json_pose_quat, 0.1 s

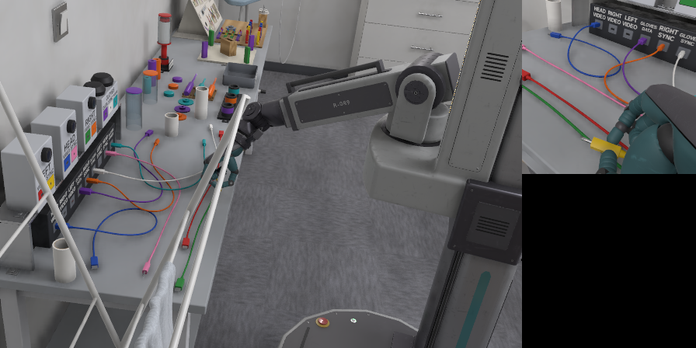R 517 70 35, -23 43 -87, 88 47 0, 0, tips 16 37 104, 19 57 104, 7 33 70, -8 29 64, -17 31 56. Base. Camera 61 1417 874, 22 -85 -48, -95 -30 10
{"arm": {"position": [0.517, 0.070, 0.035], "rotation": [0.217, -0.498, -0.829, -0.129], "gripper": 0.000, "thumb": [0.016, 0.037, 0.104], "index": [0.019, 0.057, 0.104], "middle": [0.007, 0.033, 0.070], "ring": [-0.008, 0.029, 0.064], "little": [-0.017, 0.031, 0.056]}, "base": [0.000, 0.000, 0.000]}

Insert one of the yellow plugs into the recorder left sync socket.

{"arm": {"position": [0.541, 0.064, 0.037], "rotation": [0.207, -0.556, -0.792, -0.144], "thumb": [0.018, 0.044, 0.100], "index": [0.020, 0.049, 0.099], "ring": [-0.009, 0.029, 0.063], "little": [-0.016, 0.031, 0.057]}}
